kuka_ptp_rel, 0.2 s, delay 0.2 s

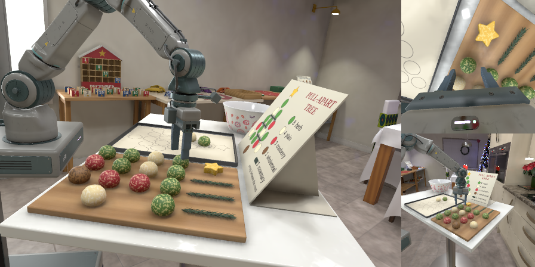R joints 11 33 -28 97 18 55 -60, 511 -271 64, 0 0 -100, 27 -96 0, 60. Torso joints 507. Base. Camera 412 -912 303, 22 93 -28, 97 -20 10

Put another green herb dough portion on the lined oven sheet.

PTP_REL {A1 0.36, A2 0.96, A3 0.56, A4 0.70, A5 0.52, A6 -1.65, A7 -0.37}
